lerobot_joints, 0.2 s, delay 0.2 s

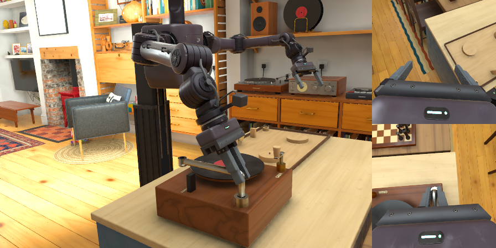R joints 92 65 -102 33 -55 20 -105, 580 -697 917, 49 -7 -87, -14 -99 0, 15. L joints 76 78 -72 92 -57 14 -113, 581 369 971, 49 -41 -76, -65 -76 0, 110. Torso joints 687. Base. Camera 793 -1329 1202, -46 85 -24, 88 46 -5
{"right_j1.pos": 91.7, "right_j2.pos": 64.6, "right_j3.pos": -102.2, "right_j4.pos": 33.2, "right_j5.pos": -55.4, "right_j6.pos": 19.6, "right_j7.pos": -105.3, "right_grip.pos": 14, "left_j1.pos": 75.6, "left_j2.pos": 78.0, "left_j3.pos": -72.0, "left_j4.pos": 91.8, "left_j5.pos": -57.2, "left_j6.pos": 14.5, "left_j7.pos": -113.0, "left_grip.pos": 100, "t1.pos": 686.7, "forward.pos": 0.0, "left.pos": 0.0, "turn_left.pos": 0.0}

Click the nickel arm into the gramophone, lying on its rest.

{"right_j1.pos": 90.9, "right_j2.pos": 64.3, "right_j3.pos": -102.2, "right_j4.pos": 32.9, "right_j5.pos": -54.8, "right_j6.pos": 19.9, "right_j7.pos": -105.1, "right_grip.pos": 0, "left_j1.pos": 75.6, "left_j2.pos": 78.0, "left_j3.pos": -72.0, "left_j4.pos": 91.7, "left_j5.pos": -57.2, "left_j6.pos": 14.5, "left_j7.pos": -113.1, "left_grip.pos": 100, "t1.pos": 686.7, "forward.pos": 0.0, "left.pos": -0.1, "turn_left.pos": 0.0}
